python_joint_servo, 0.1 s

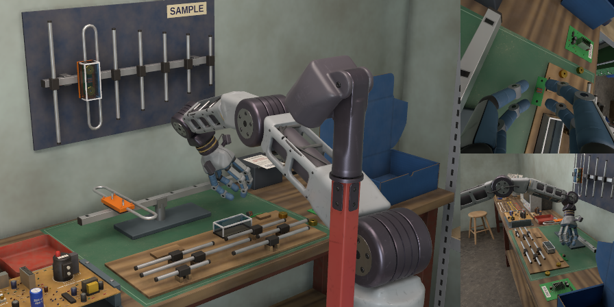R joints 9 65 44 -32 82 157, 1015 -243 81, -22 -49 -84, -88 -27 39, 26, tips 18 -21 147, 18 21 147, -18 21 147, -18 -21 147. Torso joints 318. Base. Camera -450 968 806, 74 -60 -31, -63 -78 0
arm.servo_j([0.156, 1.142, 0.764, -0.552, 1.427, 2.733])
arm.gripper.move(0.026)
arm.move_thumb(0.018, -0.021, 0.147)
arm.move_index(0.018, 0.021, 0.147)
arm.move_middle(-0.018, 0.021, 0.147)
arm.move_ring(-0.018, -0.021, 0.147)
torso.move(0.318)
base.move(0.000, 0.000, 0.000)

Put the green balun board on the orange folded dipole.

arm.servo_j([0.189, 1.268, 0.558, -0.551, 1.590, 2.836])
